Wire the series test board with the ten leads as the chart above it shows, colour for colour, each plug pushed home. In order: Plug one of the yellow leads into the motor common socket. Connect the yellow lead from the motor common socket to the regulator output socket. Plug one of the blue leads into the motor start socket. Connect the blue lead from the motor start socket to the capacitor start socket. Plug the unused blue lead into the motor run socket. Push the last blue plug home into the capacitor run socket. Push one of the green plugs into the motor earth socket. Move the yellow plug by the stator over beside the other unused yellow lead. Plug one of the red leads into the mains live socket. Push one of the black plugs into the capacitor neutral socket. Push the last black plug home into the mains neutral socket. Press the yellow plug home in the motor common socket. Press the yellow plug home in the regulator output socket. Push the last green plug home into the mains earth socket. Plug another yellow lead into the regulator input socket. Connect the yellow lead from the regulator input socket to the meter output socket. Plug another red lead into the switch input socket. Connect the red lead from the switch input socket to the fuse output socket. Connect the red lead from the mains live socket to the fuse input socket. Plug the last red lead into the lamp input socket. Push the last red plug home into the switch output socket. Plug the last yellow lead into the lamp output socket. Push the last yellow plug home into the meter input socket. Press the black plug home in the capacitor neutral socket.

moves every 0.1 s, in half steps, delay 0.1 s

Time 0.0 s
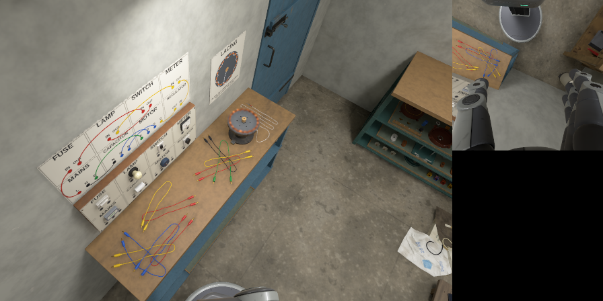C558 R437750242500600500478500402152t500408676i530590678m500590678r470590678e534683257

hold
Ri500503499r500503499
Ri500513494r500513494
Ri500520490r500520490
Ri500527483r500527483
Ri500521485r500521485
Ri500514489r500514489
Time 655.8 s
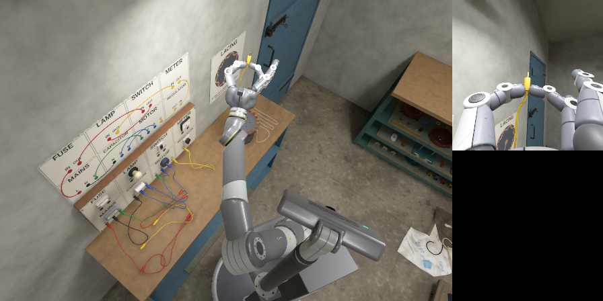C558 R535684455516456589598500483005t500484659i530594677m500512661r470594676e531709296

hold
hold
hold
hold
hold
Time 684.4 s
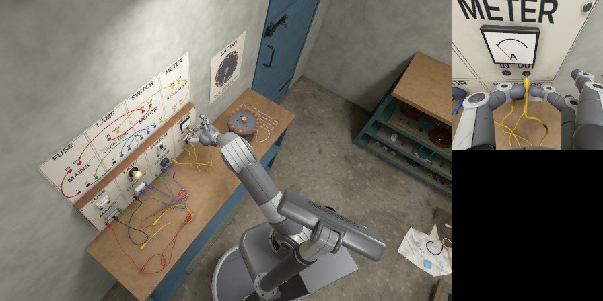C558 R481826478430547554561500579005t500484659i530594677m500512661r470593677e529717378

R502498499512500515500t500510494m500485491
R499496498516498519500t500509495m500486492
R500494500518498523500t500510494m500485491
R500496500518498525500t500511493m500483489
R500494500518498525500t500513492m500480487
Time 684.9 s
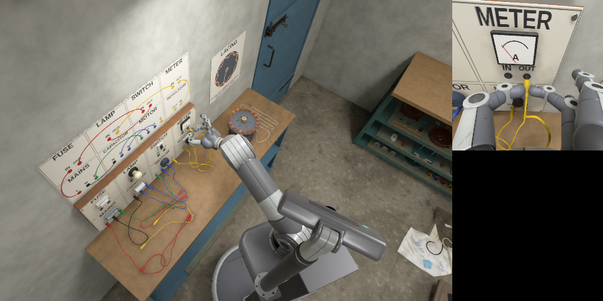C558 R481825478423527558560500580005t500484659i530595676m500512661r470595677e529722384

R498494501518498525500t500514491m500478485e509540544
R500496500515498522500t500516490m500476483
Rt500517489m500474482
Rm500474481
hold
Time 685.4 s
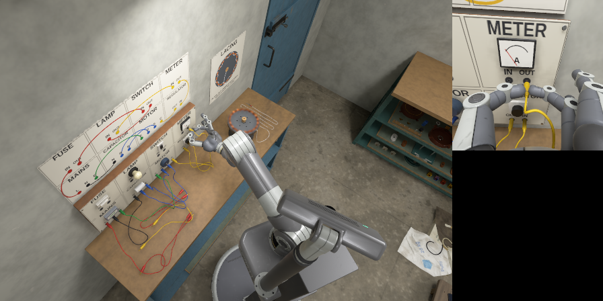C558 R481823478419508559559500581005t500484659i530595676m500512661r470595677e531730394

hold
hold
hold
R493498505499500498500
R488498509498500494500
R485496510496500495500
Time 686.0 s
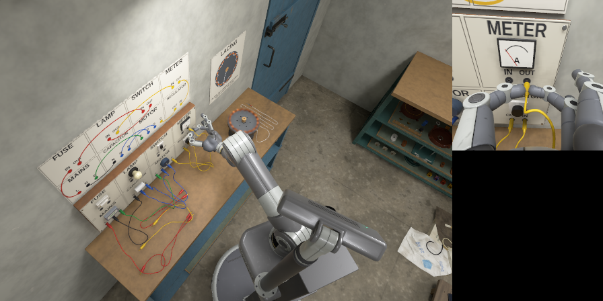C558 R481823478419508559559500581005t500484659i530595676m500512661r470595677e531730394

R483498511495500493500
R482498514495500493500
R478498515496500495500
hold
hold
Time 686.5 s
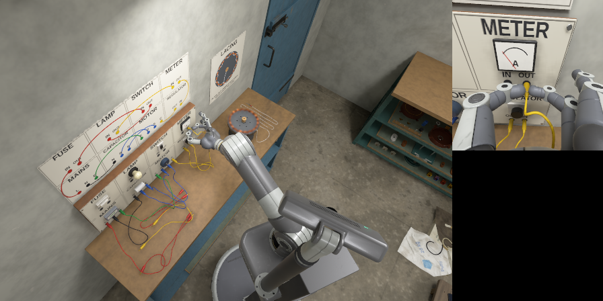C558 R478823480420515558559500581005t500484659i530595676m500512660r470595677e530727390

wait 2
Rt500509495m500486493
R493502505t500499500m500499500
R494502502500500500500t500498500m500501500
R499502498t500497500m500503500
R503502497t500496500m500504500
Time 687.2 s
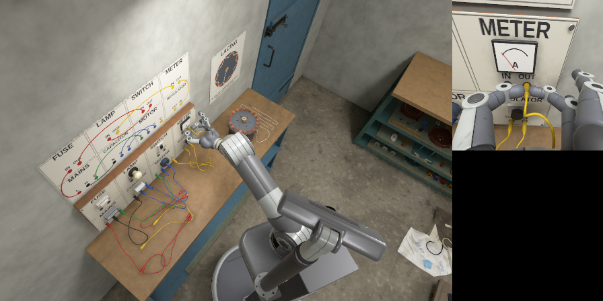C558 R478823480420515558559500581007t500482659i530595676m500512660r470595677e529727390

R507500495t500493500i500509496m500509500r500509496
R513496490t500496500i500517491m500507500r500517491
R521492483i500518489r500521487e505486491
R533486474500502500500t500500499i500515490r500518487e508478486
R544484464500506500500i500513490r500512490e513470484
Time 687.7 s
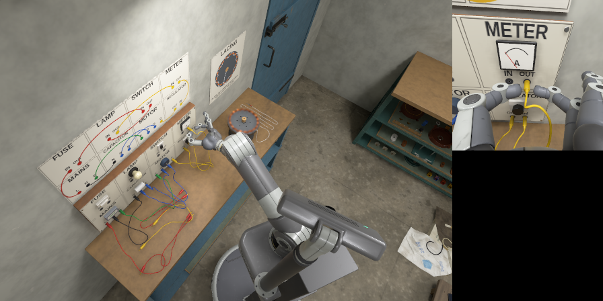C558 R482822477420516558559500581021t500477659i530611667m500521661r470613666e530725389

R551482454502514499500i500510492r500508493e515462477
R554484447502520499500i500507494m500499499r500505496e511460468
R549484444501528502500e506462461
R545486446503534501500e498466456
R537490453502536499500e490472452
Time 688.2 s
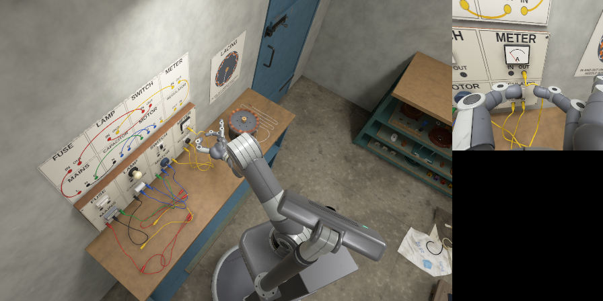C558 R496817464433515573573499568020t500477658i530624658m500520660r470624657e534715381

R531492460502538499500e485480450
R527494466501538497500
R525496466501538497500
R517500467502540499500
R508506467501540497500
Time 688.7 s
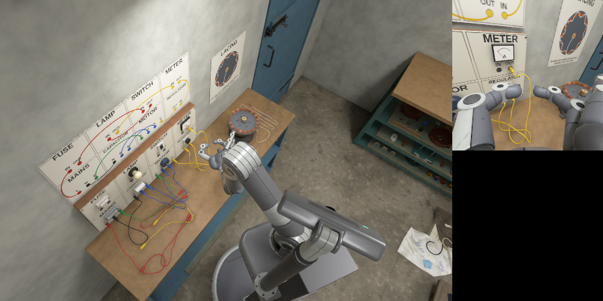C558 R505815454462515591592497539020t500477658i530624657m500520660r470624657e531709368

R495514465501538497500
R486522465499538498500r500501499
R482528464499538498500
R479530463497538499500
R478534459493536498500
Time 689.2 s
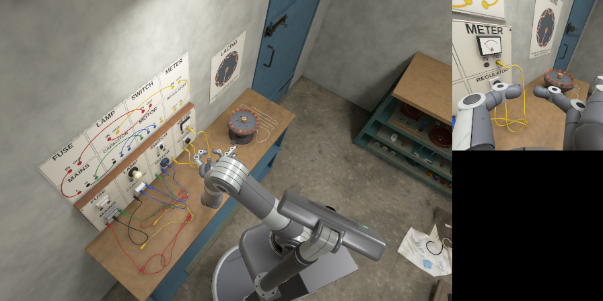C558 R504820444497516599600495504020t500477658i530624657m500520660r470625657e521713356

R475538454488534498500
R471540449482530498500
R470544445477528501500
R469544443471522503500
R469546443469518504500
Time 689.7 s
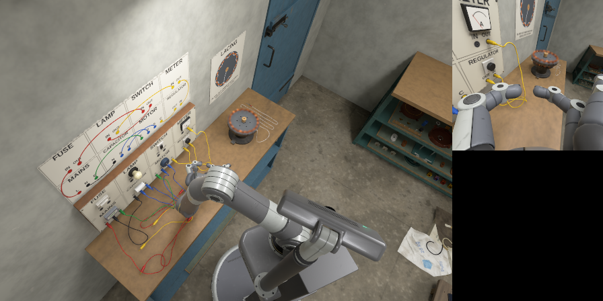C558 R498831430525531592597492477020t500477658i530624657m500520660r470625656e514718351

R465548449467518504500
R458550454466516507500
R453552458469516508500
R450552461471516507500
R448554465475514508500
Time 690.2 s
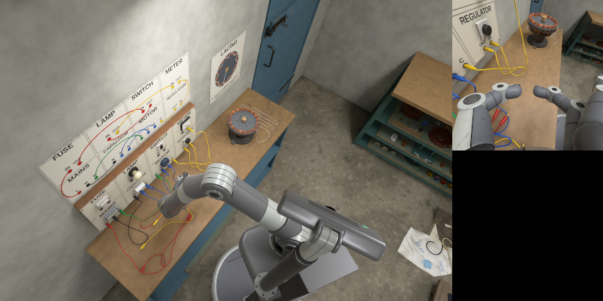C558 R488845416536556574593488465020t500477658i530624657m500520660r470625656e513721354

R449556468481512507500
R453556473487508505500
R455556479493506503500
R463556489496502501500
R470556495e478552509
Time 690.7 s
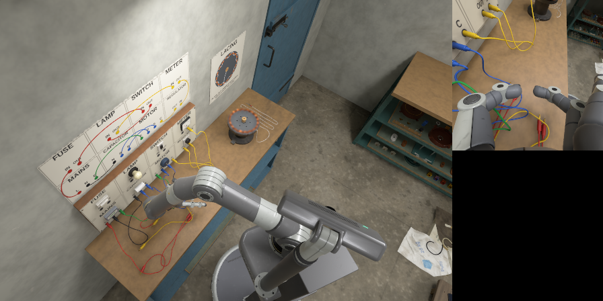C558 R474861408540567563589486457020t500477658i530624657m500520660r470625656e506734358

R479554495
R484552493
R489546489
R494540490
R497530493499500503500
